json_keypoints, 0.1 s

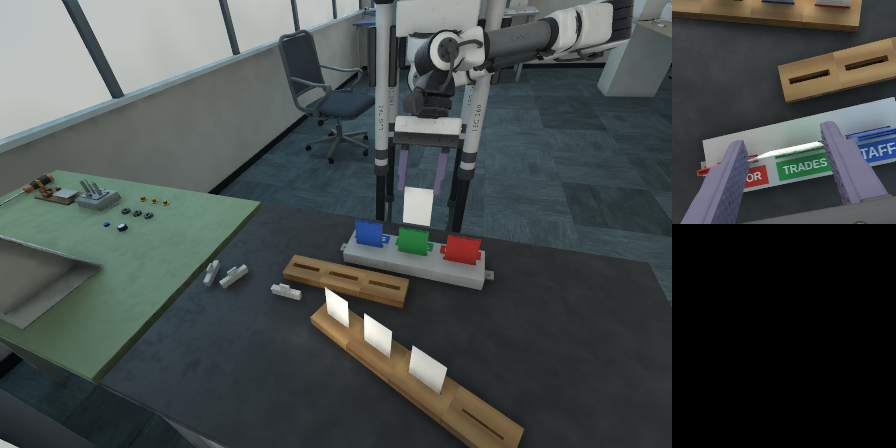R 691 5 208, 47 -5 -88, -11 -99 -1, 54. Base. Camera 1205 16 523, -74 -27 -62, -27 96 -9
{"arm": {"points": [634.7, 10.7, 313.6, 694.9, 41.8, 208.0, 687.1, -31.3, 207.6]}, "base": [0.0, 0.0, 0.000]}

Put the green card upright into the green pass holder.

{"arm": {"points": [627.8, 7.4, 301.5, 686.7, 37.0, 195.2, 679.7, -33.3, 195.2]}, "base": [-0.1, -0.1, 0.000]}
